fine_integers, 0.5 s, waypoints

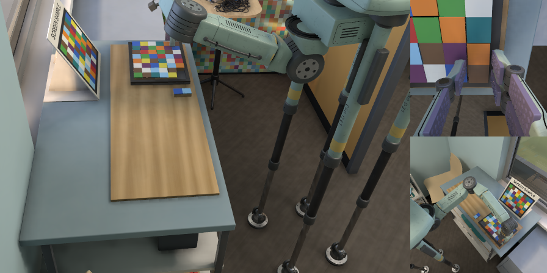R 475 -435 53, -1 0 -100, -21 -98 0, 32. Base. Camera 943 936 879, -32 -68 -66, -93 35 9
47486,-43504,5308,31229,-3353,-85,3191,0,0,0

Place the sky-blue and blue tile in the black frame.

50835,-25060,6895,31254,-3078,-86,3791,2,-2,0
